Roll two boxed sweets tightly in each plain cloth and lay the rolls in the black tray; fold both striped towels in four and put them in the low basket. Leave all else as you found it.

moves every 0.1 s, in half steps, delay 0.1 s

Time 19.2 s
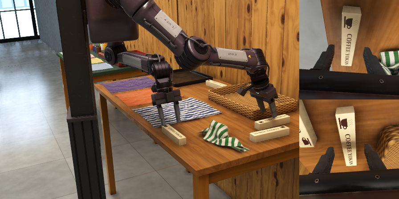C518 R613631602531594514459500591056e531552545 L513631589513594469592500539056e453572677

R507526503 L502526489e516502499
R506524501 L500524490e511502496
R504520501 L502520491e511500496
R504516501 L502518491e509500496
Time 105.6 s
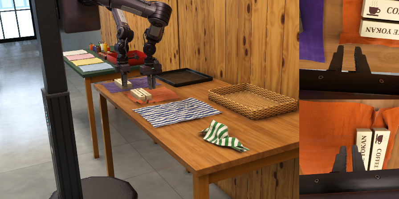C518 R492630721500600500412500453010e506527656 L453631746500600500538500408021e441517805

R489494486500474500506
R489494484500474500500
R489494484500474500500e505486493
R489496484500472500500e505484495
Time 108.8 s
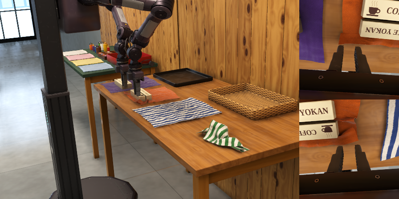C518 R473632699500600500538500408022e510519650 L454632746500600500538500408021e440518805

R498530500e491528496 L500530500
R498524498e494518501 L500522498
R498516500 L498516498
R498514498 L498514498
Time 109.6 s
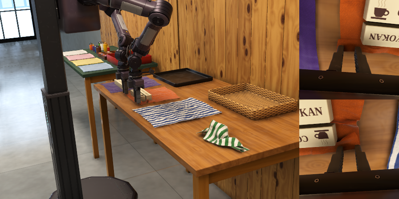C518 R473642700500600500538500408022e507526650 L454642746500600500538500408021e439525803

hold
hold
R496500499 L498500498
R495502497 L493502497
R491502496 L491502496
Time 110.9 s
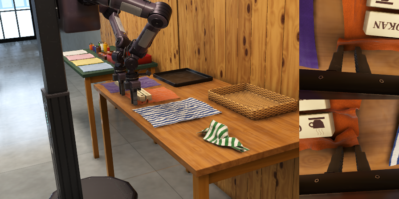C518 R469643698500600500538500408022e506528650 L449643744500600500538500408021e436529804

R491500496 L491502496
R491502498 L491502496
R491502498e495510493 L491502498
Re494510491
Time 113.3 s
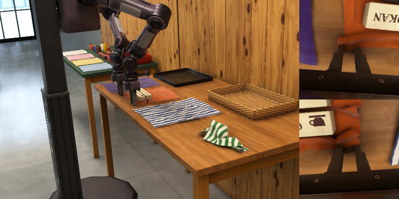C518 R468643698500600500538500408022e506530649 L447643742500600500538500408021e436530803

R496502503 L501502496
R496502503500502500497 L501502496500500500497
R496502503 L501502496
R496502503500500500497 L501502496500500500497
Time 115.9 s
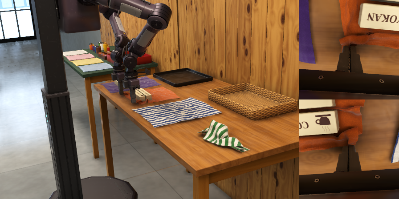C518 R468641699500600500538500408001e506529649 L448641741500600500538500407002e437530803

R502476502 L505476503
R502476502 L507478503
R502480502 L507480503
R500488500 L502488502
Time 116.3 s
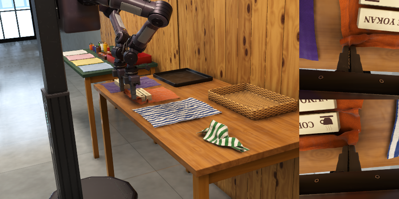C518 R468636699500600501538500408001e507527648 L450636742500600500538500407002e437527804

L500496500
hold
hold
R504492501497500507500 L502492502497500505500
R509482502494500513500 L509482504494500511500
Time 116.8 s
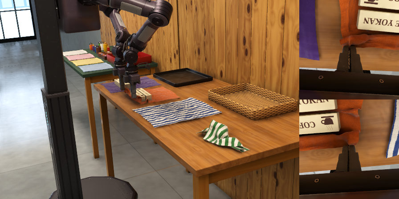C518 R469635699500600500538500408001e507526648 L450635742500600500538500407002e437526804

R515476503493500516500 L514476508493500518500
R515476505491500518500 L514476508493498520500
R515480505491500520500 L514480508491500520500
R515482505491500520500 L516482507491500520500
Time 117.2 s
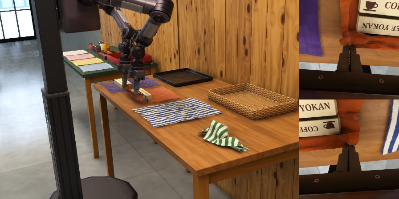C518 R472630700487599494538500408001e508522648 L453630744486599494538500408002e438523805

R516488507491500520500 L516486507491500518500
R516492507491500520500 L516492507493500518500
R518494507491500518500 L518496507493500520500
R518496507491500520500 L518496507492500522500
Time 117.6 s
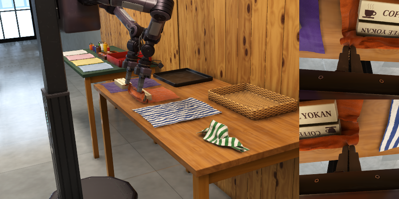C518 R476628702472595488538499408001e509521650 L457628745472595488538500408002e440521804

R518498507491500520500 L518496509492500522500
R520498507491500520500 L518498509491500520500
R520502509490500524500 L520504509490500522500
R520510511491500526500 L520510509490500524500
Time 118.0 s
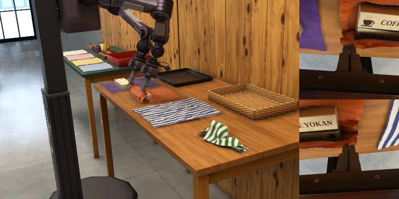C518 R481627704457588481538499408001e509521656 L462627747457588482538499408002e444522799

R520516509490500524500e483514574 L518514509490500524500e543512423
R517516505489500520500e476512582 L516516509492500522500e543510413
R513514506492500514500e474512572 L516516507495500515500e532516419
R509512504496500509500e476514557 L511514504496500509500e518522430
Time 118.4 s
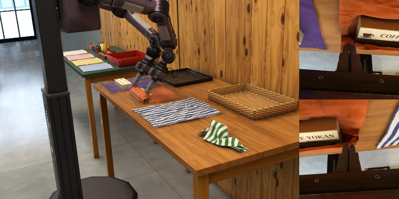C518 R485631706442578475538499408001e505524671 L466631749442578475538499408002e453525784

R509510502497500507500e476514547 L507510505497500505500e511520439
R507508503 L505508503499500504500e508516446
R502506502 Le505512462
R498502498500500500500
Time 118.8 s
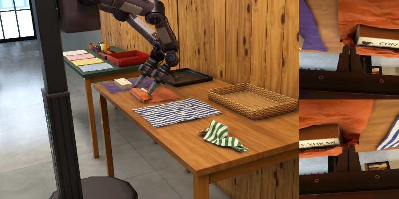C518 R487633707439575474538499408001e501527680 L469634750438574474538499408002e456529772

L496498499
hold
R498498498500500500510 L496498501500500500510
R498500498500500500508 L494498501500500500507
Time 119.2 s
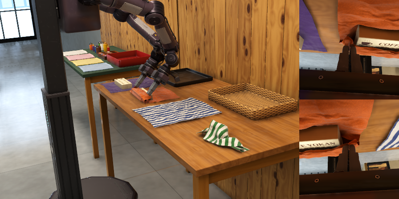C518 R487633707439574474538499408001e500527681 L469634750438574474538499408002e456529770

R496502499500500500510 L494500499500500500509
L494500499e502496500
Le502494500
hold
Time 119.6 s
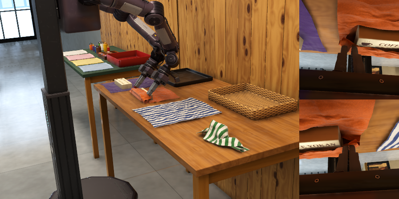C518 R487634707438574474538499408001e500528681 L469634750438574474538499408008e456529770

hold
hold
R495498497500500500503 L496498499500500500503
hold
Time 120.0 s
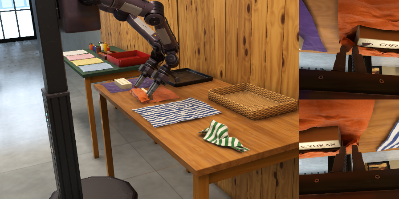C518 R487634707438574474538499408014e500528681 L469634750438574474538499408014e456528771

R498498498500500498500 L496498499500500498500
R502496502502500491500 L498496502502500491500
R509492502507500484500 L507494507507500484500
R515490505510500476500 L514492510512500475500
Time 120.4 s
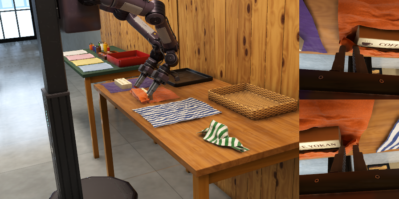C518 R488634707442577475538499408014e501527679 L469634751441577475538499408014e456527774

R522488508513500471503 L518490507513500469500
R524486510513500469500 L520486507513500469500
R526488507513500471504 L518486507511500472500
R528488507511500472500 L515486505511500472500
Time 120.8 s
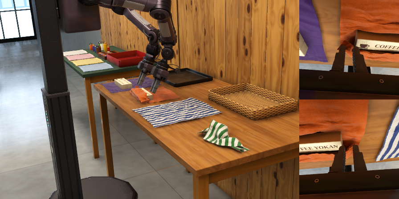C518 R493632709457589482538499408014e507521667 L473632752457588482538500407014e452521789

R530486507511500472506 L515486503513500471500
R530486507513500471500 L514486501511500472500
R529486505513500473500 L513488502511500472500
R527488503510500476500 L511488502510500476500
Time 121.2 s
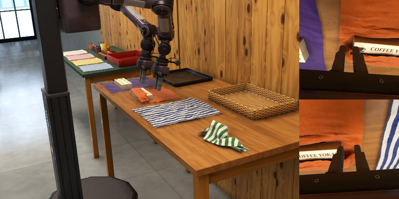C518 R499629711478597490538500408020e510516659 L477629753477597490538500407014e448516797

R521490502509500480500 L508488501509500480500
R511494502504500489500 L504494499504500489500
R502496500501500496503
R500498500
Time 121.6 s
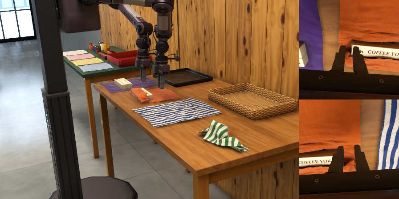C518 R504627712492600497538500408020e511513655 L479627753492600496538500407014e446514801

hold
L498498500
hold
hold
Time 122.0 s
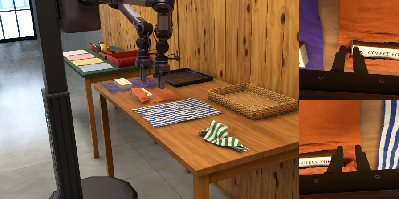C518 R504627712492600497538500407023e511513654 L479627753491600496538500407014e446514801

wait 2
R517504505501500496500 L506500487497498492497
R539510511503500493500 L513502473492498487500
R552514515502500491500 L518502466487500486500
R554514517502500491500 L521502462485500484500
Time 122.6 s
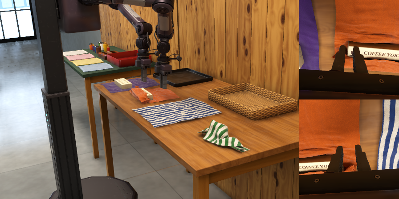C518 R509628713494600498538500407023e511514655 L481627751496600493538495408014e445514801

R550516515503500493500 L521502460485498484500
R545516514503500495500 L517502460483500487497
R537518512 L515502461484502489500
R530520509502500498500 L515504459484500489497
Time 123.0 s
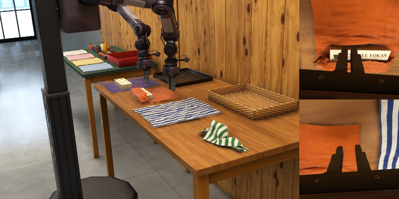C518 R519632716499600499538500408023e510516659 L486628743506599484538483409006e443517803

R523522506 L515506459482500491500
R523522504 L515506459482502493500
R517520505 L515506461484502493500
R509518502 L514508465486502492500
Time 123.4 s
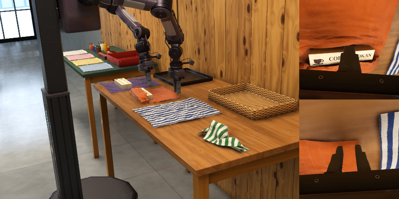C518 R527637718500600500538500408023e508519664 L490630733513594470535467412000e441522802

R502514500 L509510472489502494500
R500512498 L504510479491502496500
R498512498 L502514487
R496510501 L499516492
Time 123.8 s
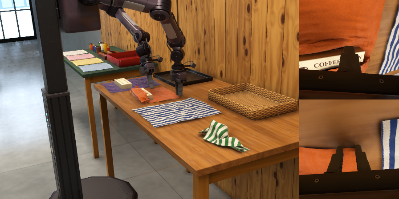C518 R528641719500600500538500408023e507522666 L492632727516591462532459415000e441525801

R498508500 L497518492
R500506500 L495522495
R498504498 L493520495
R496502499500500500497 L493516497
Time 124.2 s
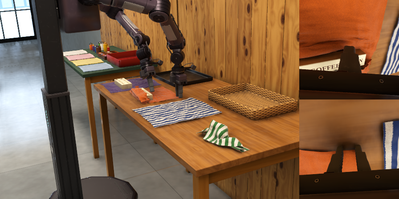C518 R528643719500600500538500407023e506523667 L492636725517591461532458415000e441528799

R496502499500500500496 L495510497
R496502499500500500509
hold
hold
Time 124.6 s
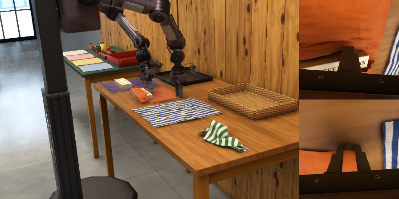C518 R528643719500600500538500407023e506523667 L492639725517591461532458415000e441530797

hold
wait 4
L498498502
hold
hold
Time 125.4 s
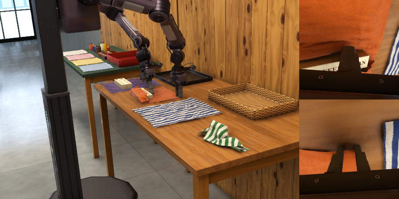C518 R528643719500600500538500407022e506524667 L492639725517591461532458415000e441530798

hold
R496502499500500500496
R496502501500500500494
R494502503
hold
R494502503
R496502501500500500494
